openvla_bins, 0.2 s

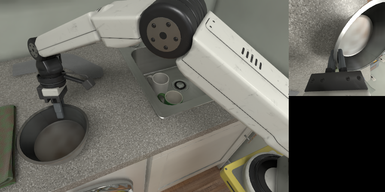R -241 48 553, 0 88 48, 6 48 -87, 7. Camera 1446, 3 -66 -75

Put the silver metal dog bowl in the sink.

149 119 136 129 116 115 0
